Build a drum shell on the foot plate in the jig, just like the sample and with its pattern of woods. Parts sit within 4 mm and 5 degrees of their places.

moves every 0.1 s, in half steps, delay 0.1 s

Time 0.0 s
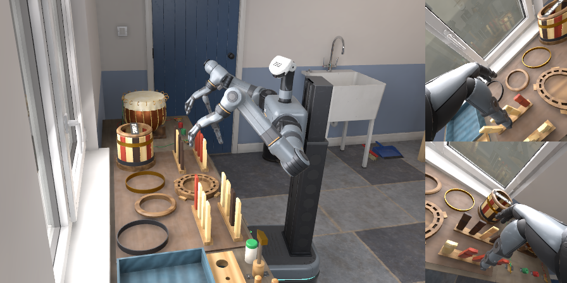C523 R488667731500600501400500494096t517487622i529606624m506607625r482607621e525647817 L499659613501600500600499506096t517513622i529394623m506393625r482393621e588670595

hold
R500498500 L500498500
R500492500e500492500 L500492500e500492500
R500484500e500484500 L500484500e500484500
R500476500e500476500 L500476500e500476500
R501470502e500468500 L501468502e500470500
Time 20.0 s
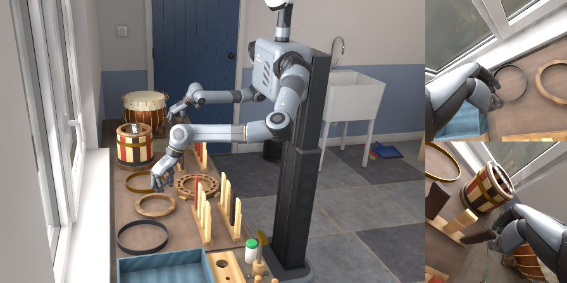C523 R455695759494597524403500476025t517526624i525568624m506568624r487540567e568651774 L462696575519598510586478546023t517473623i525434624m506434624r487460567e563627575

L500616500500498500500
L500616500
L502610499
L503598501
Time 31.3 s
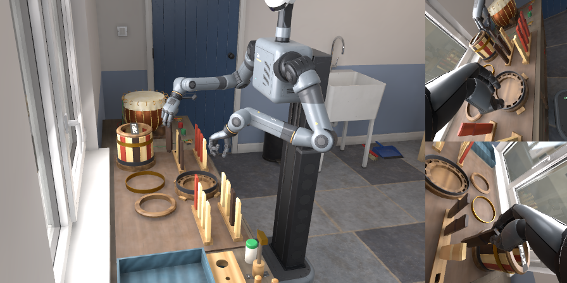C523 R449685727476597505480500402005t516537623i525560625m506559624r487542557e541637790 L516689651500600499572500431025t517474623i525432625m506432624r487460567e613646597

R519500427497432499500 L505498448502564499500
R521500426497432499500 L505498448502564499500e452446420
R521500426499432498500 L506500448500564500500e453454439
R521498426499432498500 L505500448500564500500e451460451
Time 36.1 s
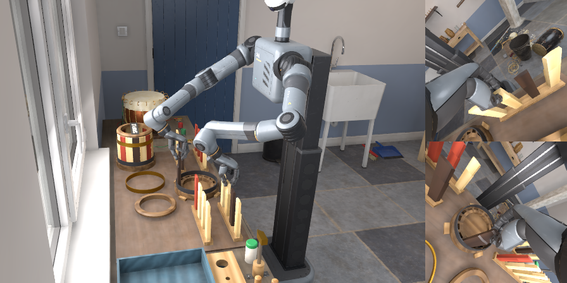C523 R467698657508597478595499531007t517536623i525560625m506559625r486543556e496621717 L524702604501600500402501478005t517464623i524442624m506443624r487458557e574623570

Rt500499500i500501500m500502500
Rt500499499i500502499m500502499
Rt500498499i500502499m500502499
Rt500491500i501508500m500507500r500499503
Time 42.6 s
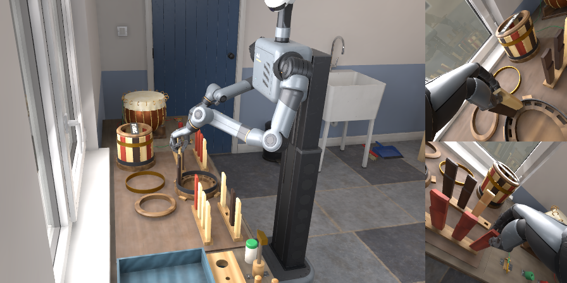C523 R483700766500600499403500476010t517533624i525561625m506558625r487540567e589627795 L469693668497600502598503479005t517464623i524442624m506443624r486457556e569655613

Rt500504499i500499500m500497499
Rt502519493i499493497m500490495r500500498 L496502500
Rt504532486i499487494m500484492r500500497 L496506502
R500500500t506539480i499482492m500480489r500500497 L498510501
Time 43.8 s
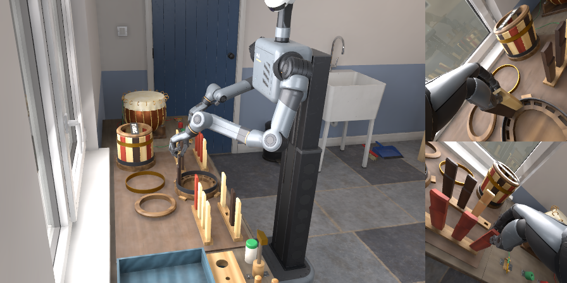C523 R483700766500600499403499476005t516536623i525559624m506557625r487541558e589627795 L468698668497600501598503479005t517464623i524442624m506443624r486457556e570656614

R500486500r500501499 Lt505474489i499515494m500513493
R500470500 L500502500t502491497i500505498m500505498
R499448498 Lt500501500i500499500m500499500
R497434497500498500500 Li500499500
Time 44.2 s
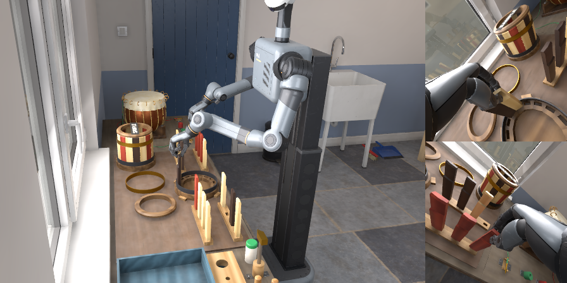C523 R483696766500600499403499476005t516536623i525559624m506557625r487542557e590624797 L468698668497600502598503479006t517465623i525442624m506443624r486457556e570656614

R491444489500486500500 Lt500501500i500498500m500498500
R480462478500472500500 L500500500t500501500i500498500m500498500
R468482465500456500500 L498488501t500505500i501495500m500494500r500501502
R464496450500442500500 L497474499t500509500i501492500m500491500r500501505
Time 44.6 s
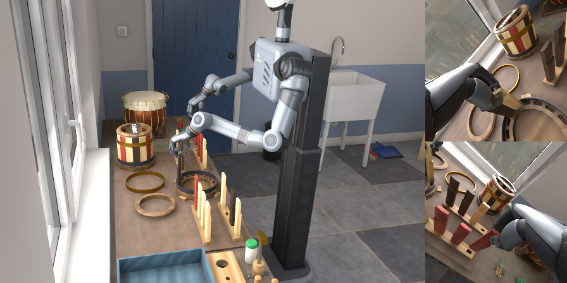C523 R480685762499600500408499462005t516536623i525559624m506557625r487542557e581615805 L468698668497600501598503479011t517467623i525439624m506440624r486457556e570656614

R469500431500434500500 L498460496t500507500i501494500m500493500r500501505
R480498415498432501500 L504452488r500501505
R496498406498430501500e394464510 L511464465500496500500r500501505
R510498405498430501500e407488495 L520482440500492500500r500501504
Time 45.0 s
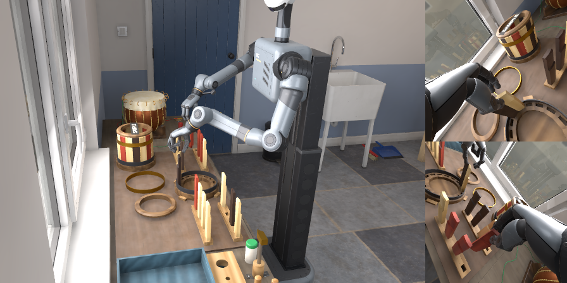C523 R475685747499600500437499423005t516536623i525559624m506557625r487542557e557604811 L468690666497600502598504480026t517475623i525432624m506432624r487459563e570655611

R517498404497430499500e420514485 L531494413499490498500r500501503
R518498404497430499500 L538498393499488498500
R518498404497432499500 L539500384499486498500
R517500404497430499500 L540500382497486499500
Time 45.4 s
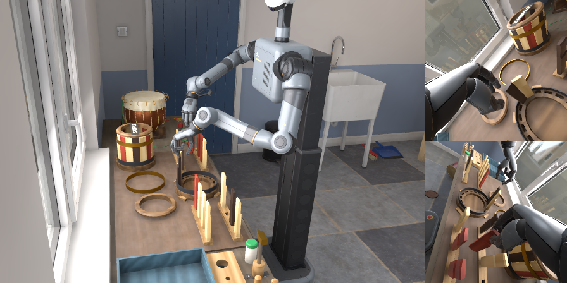C523 R478685726499600499484499401005t516536623i525559624m506557625r487542557e541611806 L475688646498600501599503488026t517475623i525432624m506432624r487460566e583653602

R512500404497430499500 L540500384497486499500
R508498404497430499500 L540500384500486500500e563472452
R498498406498432501500 L539498384500486500500e560468456
R488498403498432501500 L540498382499486498500
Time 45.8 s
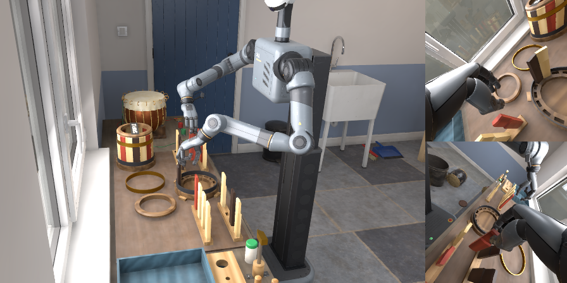C523 R480686706501600498536498407005t516536623i525559624m506557625r487542557e523623792 L484689620498600501600502499026t517475623i525432624m506432624r487460566e597647592

R478498405497432499500 L540500382499486498500
R472498412499434498500 L538500383499486498500
R471500421500440500500 L539500384499486498500
R474500433498450501500 L540502384497486499500
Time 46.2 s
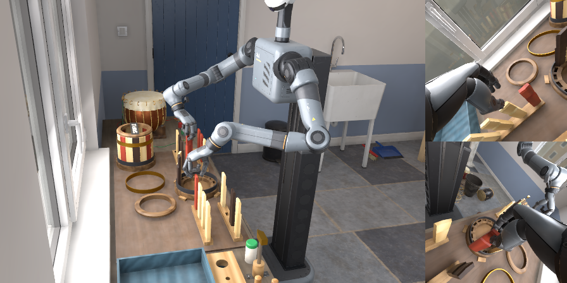C523 R475686684502600498580497440005t516536623i525559624m506557625r487542557e504628767 L493689591499600500599501511026t517475623i525432624m506432624r487460566e608640585

R480500452498468501500 L539510386497486499500
R486502467500484500500 L539520391499486498500
R493502483 L532528411500488500500
R497500493 L523528434498492501500
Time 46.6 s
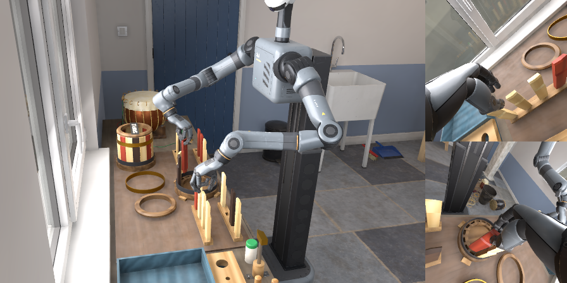C523 R472686676503600498589496454005t516536623i525559624m506557625r487542557e499627754 L500692570500600500598500520026t517475623i525432624m506432624r487460566e614634582

L513518462
L506508484499498498500
hold
L500500500
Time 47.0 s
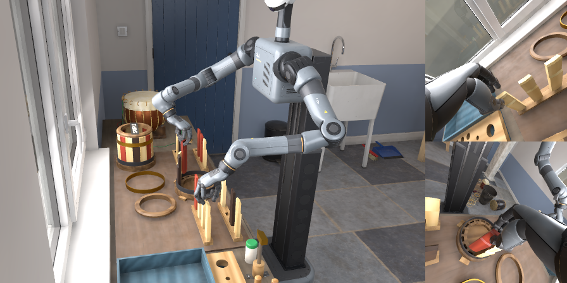C523 R472686675503600498588496453005t516536623i525559624m506557625r487542557e499627754 L503696563501600500598500522026t517475623i525432624m506432624r487460566e614633582

hold
hold
R498502496501496502500 L501506502t500498500i500501500m500501500
R496506491502494504500 L501514502501498502500t500495499i500502499m500502499
R496512486502494504500 L501522502t500499500i500502500m500502500
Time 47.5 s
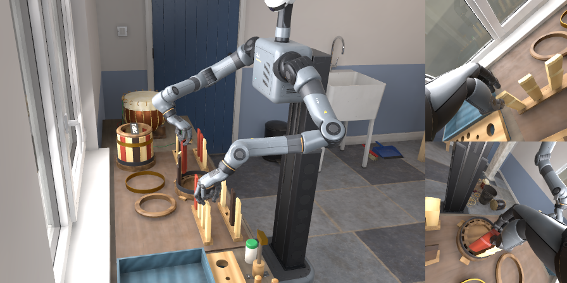C523 R471687675502600499589498455005t516536623i525559624m506557625r487542557e498627753 L503697563500600500597500523023t517473623i525433624m506433624r487460566e614634582

R499516487500494504500 L503528501t500497500i500503500m500504500
R498518494 L502522499t500498501
R499518498500498500500 L501512502t500495500i500504500m500504500
R500516500 Lt500497500i500504500m500504500
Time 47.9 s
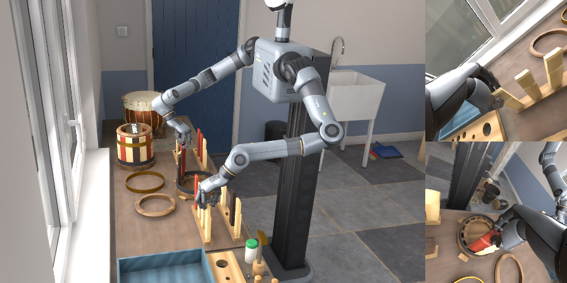C523 R471691673500600499591499458005t516536623i525559624m506557625r487542557e498628750 L503702563500600500597500523017t517470623i525436624m506437624r487460566e614636584

R501510502 Lt500496500i500504500m500504500
R499506503 Li500504500m500504500
R496504502 Lt500497500i500504500m500504500
R496502502 Lt500499500i500501500m500501500
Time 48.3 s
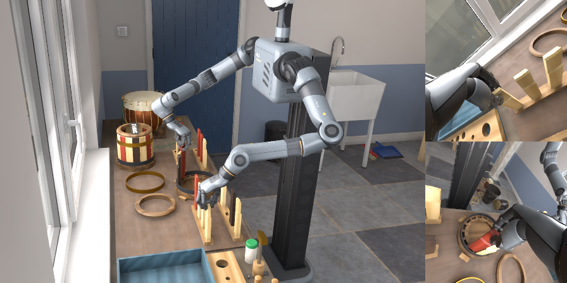C523 R470693673500600499591499458005t516536623i525559624m506557625r487542557e498628749 L503702563500600500597500523010t517467624i525441625m506441625r487460566e614636584

R496502502 Lt501485495i500506498m500506497r500500499
R498504501 Lt503471488i499512495m500512494r500500497
R500510500 Lt505464482i499517492m500516491
R500516500 L500500500t505466483r500500497
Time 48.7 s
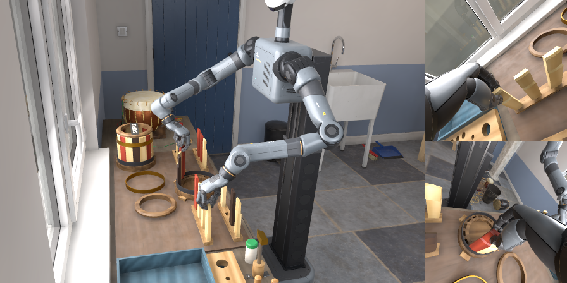C523 R470694673500600499591499458005t516536623i525559624m506557625r487542557e498628749 L503702563500600500597500523006t517464623i525441624m506442624r487460564e614636584

R502518499 Lt505466483i498519492m500517491r500500497
R502516499 Lr500500497
R500512500 Lr500500497
R498508501
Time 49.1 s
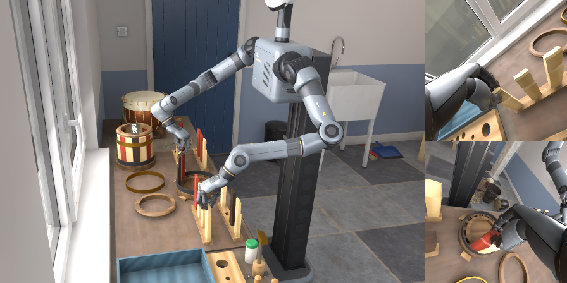C523 R470697673500600499591499458005t516536623i525559624m506557625r487542557e499629747 L503702563500600500597500523006t516464623i525441624m506442624r487460561e614636584

R500502500 Lr500499497
hold
hold
Rt505528488i499486495m500485493r500501499 L500486500t506466483r500499499
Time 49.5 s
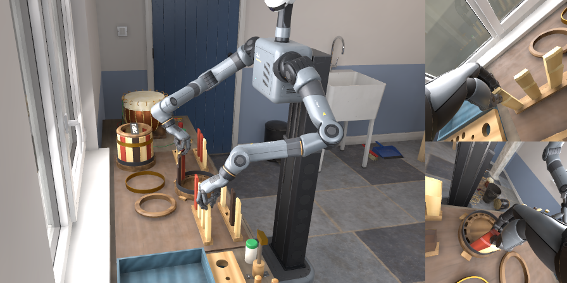C523 R470698673500600499591499458005t516536623i525559624m506557625r487542557e499630747 L503702563500600500597500523006t516464623i525441624m506442624r487459558e614636584

Rt501510497i500495498m500495498r500501500 L500470500
Rt500499500i500501500m500501500r500499500 L499448503
Rt500499500i500501500r500499501 L497434503502504499500
Rt500499500i500502500m500502500 L489442505502516499500
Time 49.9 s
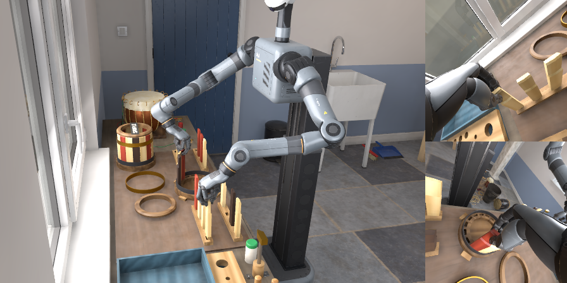C523 R470698673500600499591499458009t517534624i525561624m506559625r487542557e499630747 L503694564500600500597500523006t517464623i525441624m506442624r487458557e615632581

R500498500t500499500i500502500m500502500 L477462507500528500500
R500488500t500494500i501505500m500506500r500500501 L460480514500544500500
R498474501t500491499i501508500m500508499r500499505 L448494521500558500500
R500460504i501506500r500499505 L442496537501566502500
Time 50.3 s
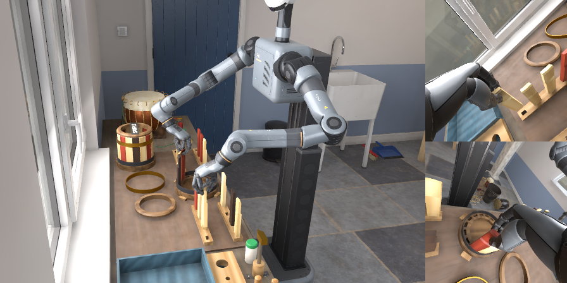C523 R470695673500600499591499458020t517529624i525566624m506565625r487541559e499629748 L495687567500600500600500491006t517464623i525441624m506442624r487458557e607624572

R502452514500496500500t500497500i500502500r500499506 L444498553501568502500
R509466537500490500500r500499505 L457498568501568502500
R516484565500484500500 L469498576501568502500
R524494594500476500500 L475498580501570502500
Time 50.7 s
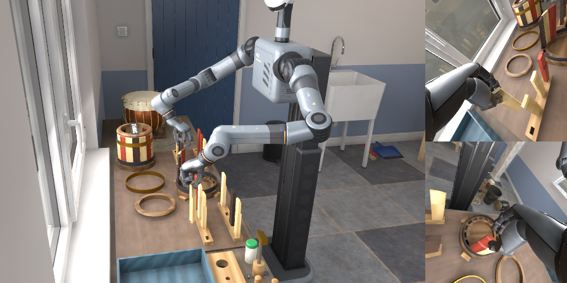C523 R472688681500600499594500465026t516525624i525568624m506568624r487540566e499627756 L486687580500600501582501443005t517464623i525441624m506442624r487458557e592622568

R527498612500472500500e520482580 L477498581500568500500
R530502620502470499500 L480498582500568500500
R531502621502468499500 L479500580500568500500
R529500622502468499500 L481500579502568499500
